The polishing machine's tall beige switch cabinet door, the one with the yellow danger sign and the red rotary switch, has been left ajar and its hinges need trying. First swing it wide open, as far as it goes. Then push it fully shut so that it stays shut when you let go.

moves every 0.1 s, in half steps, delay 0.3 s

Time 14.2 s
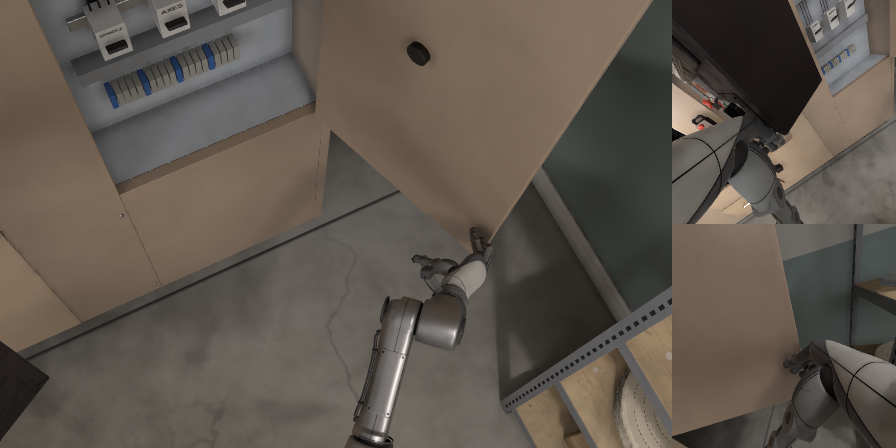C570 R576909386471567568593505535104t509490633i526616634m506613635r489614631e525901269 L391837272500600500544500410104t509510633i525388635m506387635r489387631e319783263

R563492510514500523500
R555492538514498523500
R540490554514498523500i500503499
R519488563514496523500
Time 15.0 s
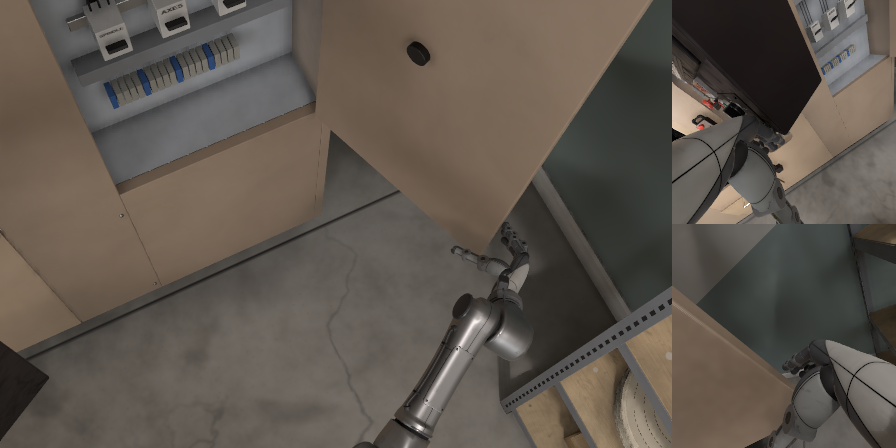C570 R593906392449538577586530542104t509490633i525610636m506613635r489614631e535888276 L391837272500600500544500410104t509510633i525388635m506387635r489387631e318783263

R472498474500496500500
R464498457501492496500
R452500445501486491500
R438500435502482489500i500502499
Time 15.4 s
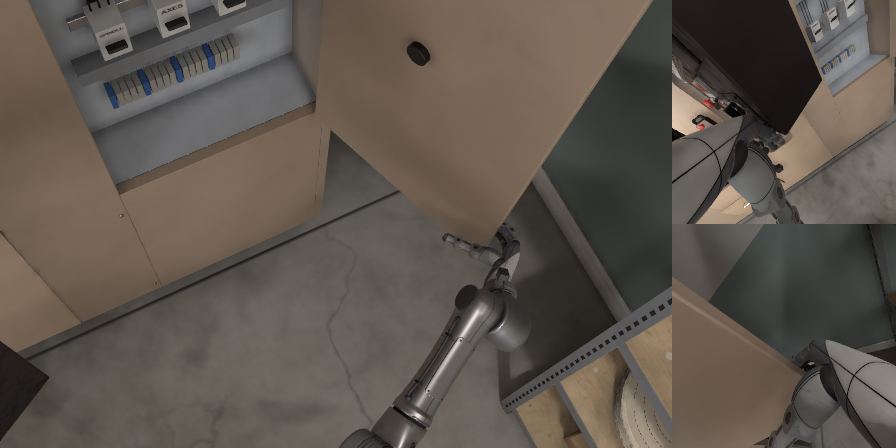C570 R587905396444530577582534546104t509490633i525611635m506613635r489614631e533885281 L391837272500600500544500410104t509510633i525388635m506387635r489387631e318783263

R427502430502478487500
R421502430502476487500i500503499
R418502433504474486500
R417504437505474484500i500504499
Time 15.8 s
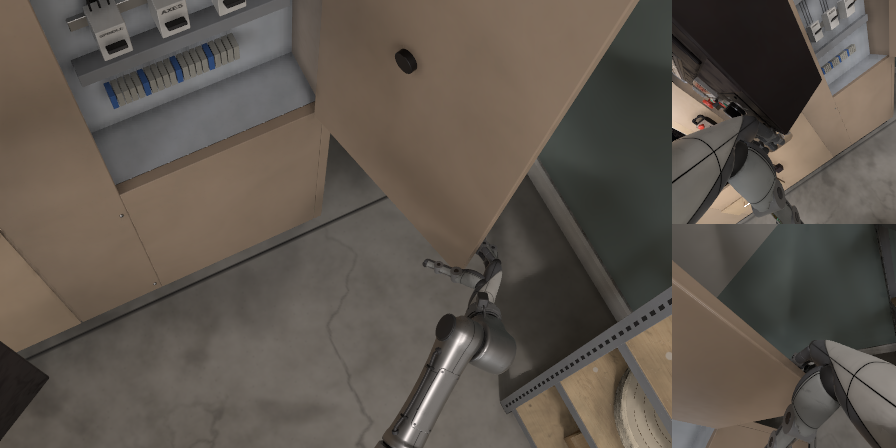C570 R576906383439534571579528555104t509490633i525610636m506613635r489614631e531897267 L391837272500600500544500410104t509510633i525388635m506387635r489387631e318783263

R414506440505472484500
R412506446504470482500
R409506451506468481500i500499500m500499500
R406506454506468481500
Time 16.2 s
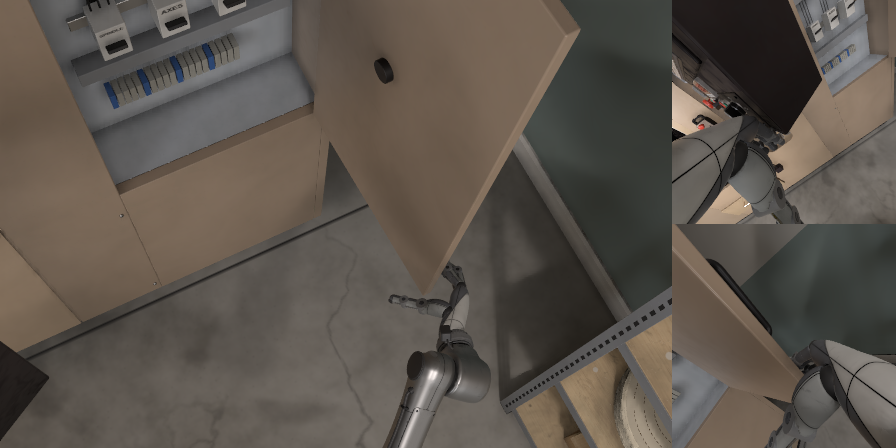C570 R558907369432542561571517568104t509490633i525613635m506613635r489614631e528906250 L391837272500600500544500410104t509510633i525388635m506387635r489387631e318783263

R404506459508468480500i500497501
R400506467508470480500
R398506473508470480500i500497501
R396506480510472480500i500497501
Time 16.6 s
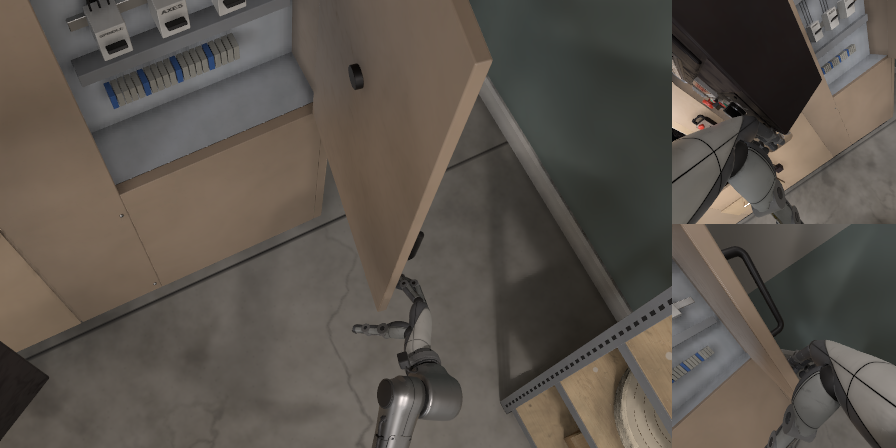C570 R538909358428550547557504582104t509490633i525614634m506613635r489614631e525910237 L391837272500600500544500410104t509510633i525388635m506387635r489387631e318783263

R394508487511474482500i500497501
R394506494511476482500
R394504500511478483500e468520511
R395504508511480483500e463522521
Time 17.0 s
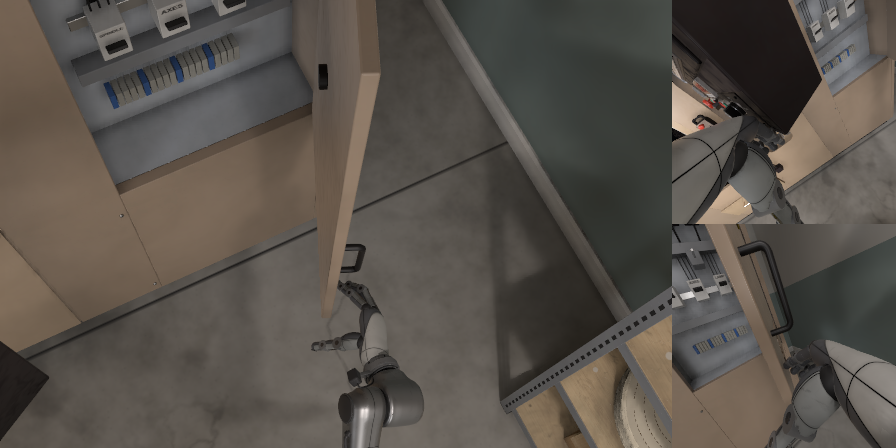C570 R515911353428559536538491592104t509490633i525612635m506613635r489614631e521912230 L391837272500600500544500410104t509510633i525388635m506387635r489387631e319783263

R396504516511482483500i501500500e462520530
R396504523510484486500i501500500
R398504529510486486500
R402502534510490486500
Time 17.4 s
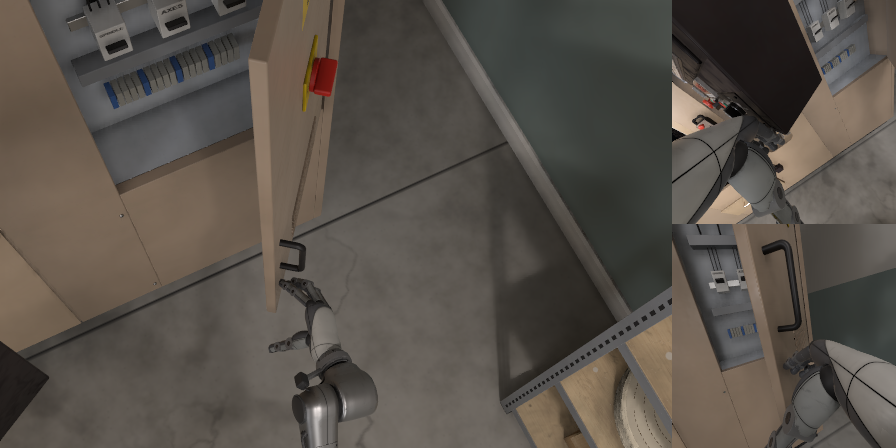C570 R492913354432566530522479595104t509490633i525611635m506613635r489614631e514917232 L391837272500600500544500410104t509510633i525388635m506387635r489387631e319783263

R403502539509492489500
R405502545509492489500i500501500
R407502549509494489500
R411502554509496490500e429510558
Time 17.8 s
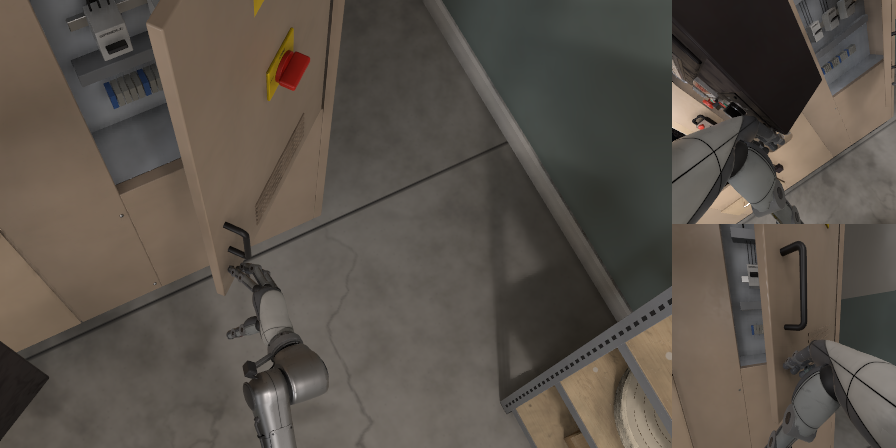C570 R471915361436571529510470595104t509490633i525612635m506613635r489614631e504921240 L391837272500600500544500410104t509510633i525388635m506387635r489387631e319783263

R414500559508498491500e426506561
R418500562508500491500
R423502566508500491500
R425502570506500494500
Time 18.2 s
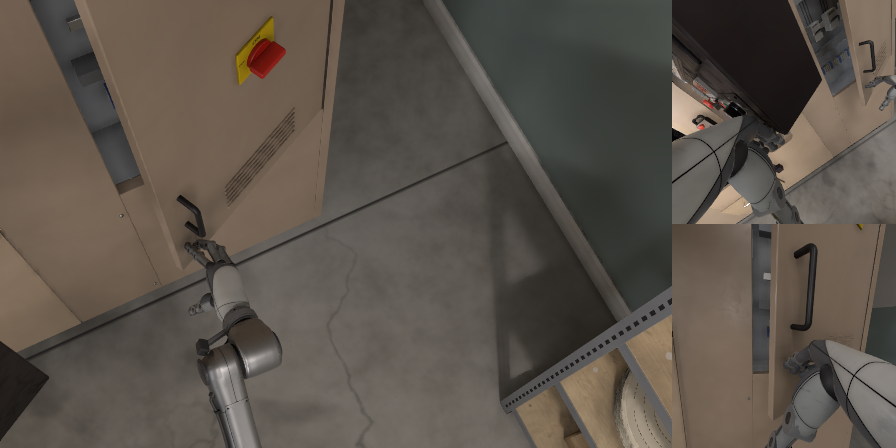C570 R451916374441574531503464593104t509490633i525613635m506613635r489614631e491924253 L391837272500600500544500410104t509510633i525388635m506387635r489387631e319783263

R431500570506502494500e459482565
R440498565506504494500e468480562
R453498560505504496500
R461498553503504497500
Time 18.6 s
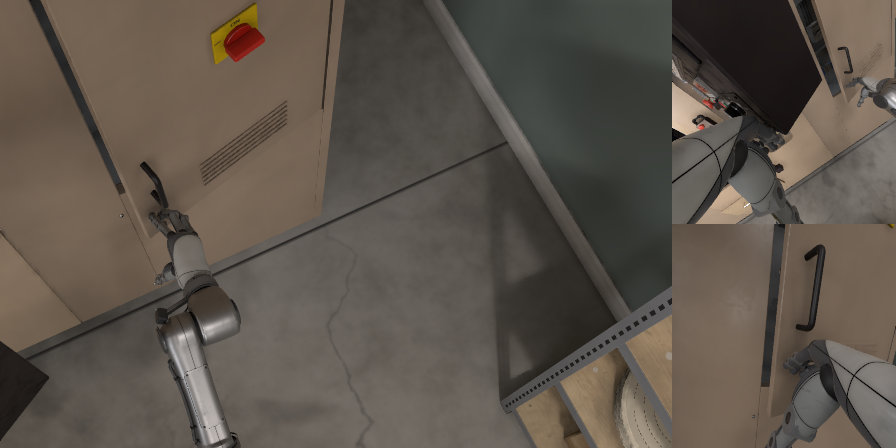C570 R434917389445576534501460592104t509490633i525612635m506613635r489614631e476922267 L391837272500600500544500410104t509510633i525388635m506387635r489387631e319783263

R467498547503502497500
R476498540503502497500
R481498532
R485498524502502499500
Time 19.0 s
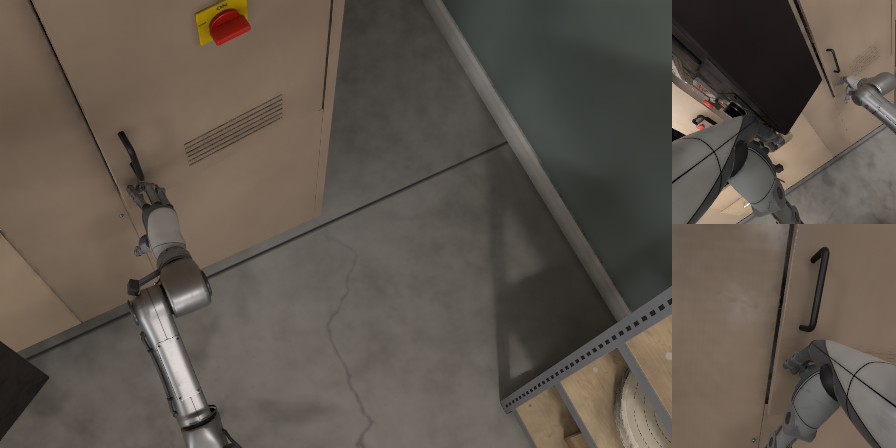C570 R423917403448577537501457591104t509490633i525613635m506613635r489614631e469918279 L391837272500600500544500410104t509510633i525388635m506387635r489387631e319782263

R491498516
R494498513502502499500
R496498508
hold
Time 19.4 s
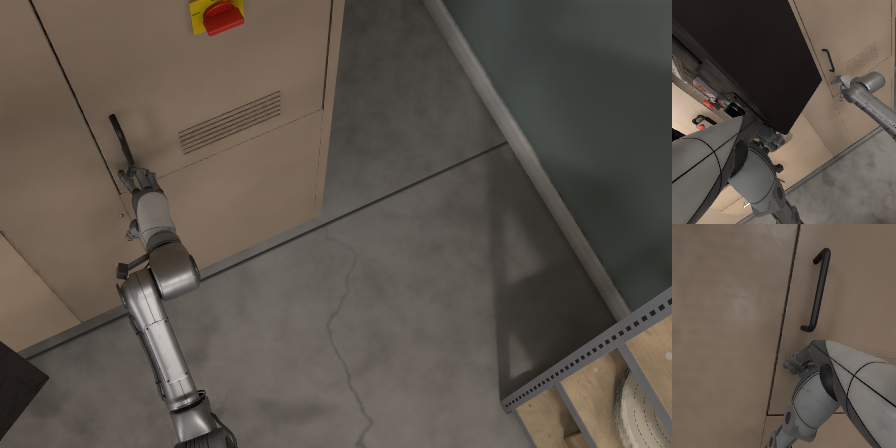C570 R419917410449578538501457590104t509490633i525613635m506613635r489614631e464915286 L391837272500600500544500410104t509510633i525388635m506387635r489387631e319782263

R496500501i500504499
hold
Ri500506498
R502500493
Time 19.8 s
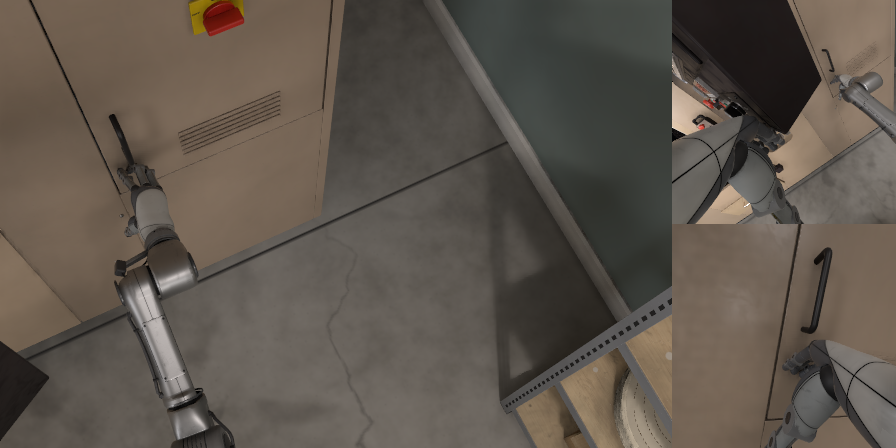C570 R419917411450577539501455590104t509490633i525609636m506613635r489614631e463914287 L392837272500600500544500410104t509510633i525388635m506387635r489387631e319783263

R509500476i500507498
R521498455i500505498
R534498431i500499500
R541496416i500498501e549530439
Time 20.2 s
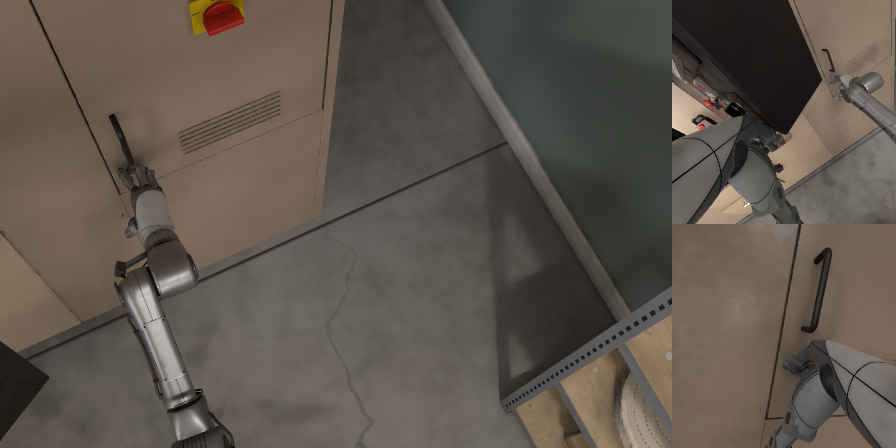C570 R419917410450577539501455590104t509490633i525613635m506613635r489614631e463914287 L391837272500600500544500410104t509510633i525388635m506387635r489387631e319783263

R543496409i500498501e569526434
R542498412e563520432
R538500419
R530500433i500499500
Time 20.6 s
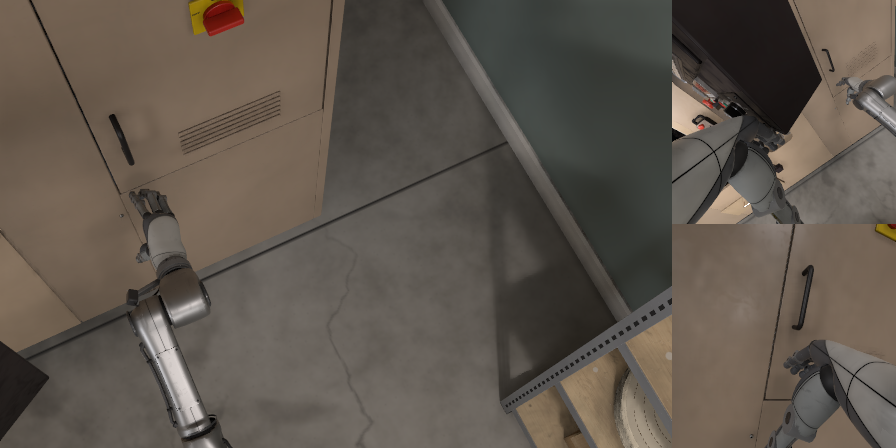C570 R427917395450577539502456590104t509490633i525614634m506613635r489614631e470920275 L391837272500600500544500410104t509510633i525388635m506387635r489387631e319783263

R521500451
R512498468
R506498485
hold
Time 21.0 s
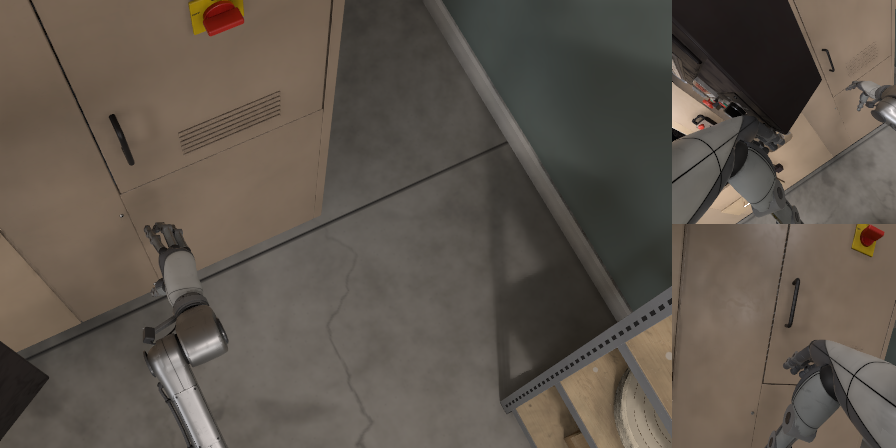C570 R434917380450577539502456590104t509490633i525612635m506613635r489614631e480924261 L391837272500600500544500410104t509510633i525388635m506387635r489387631e319783263

hold
hold
hold
hold
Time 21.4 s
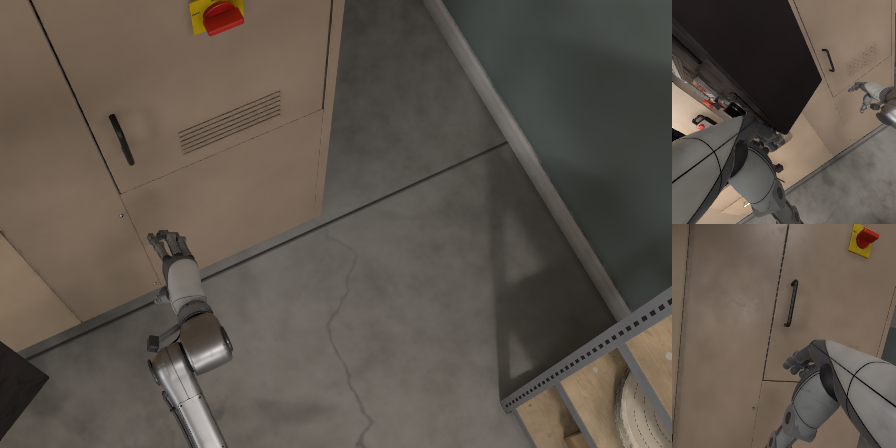C570 R436917377450577539501456590104t509490633i525612635m506613635r489614631e482925257 L391837272500600500544500410104t509510633i525388635m506387635r489387631e319783263

hold
hold
hold
hold
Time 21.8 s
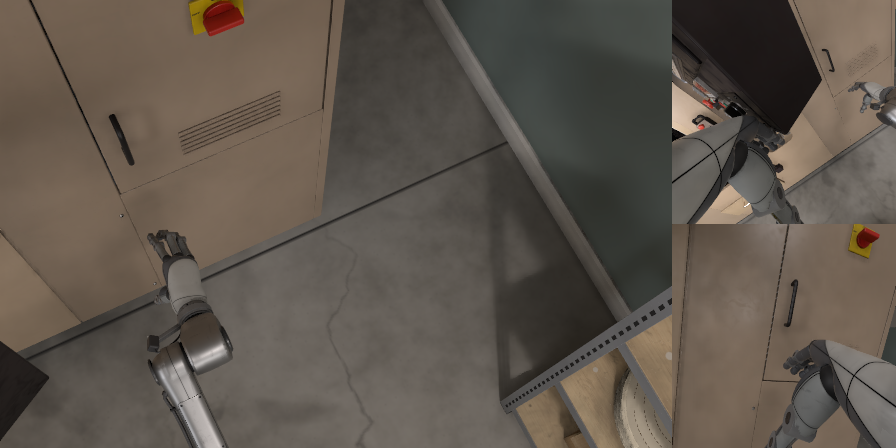C570 R436917377450577539501456590104t509490633i525612635m506613635r489614631e482925257 L391837272500600500544500410104t509510633i525388635m506387635r489387631e319783263

hold
hold
hold
hold
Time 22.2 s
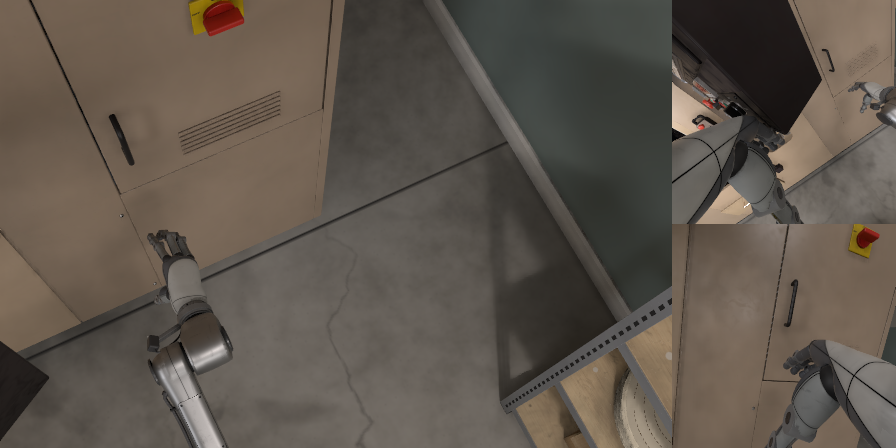C570 R436917377450577539501456590104t509490633i525612635m506613635r489614631e482924257 L391837272500600500544500410104t509510633i525388635m506387635r489387631e319783263

done
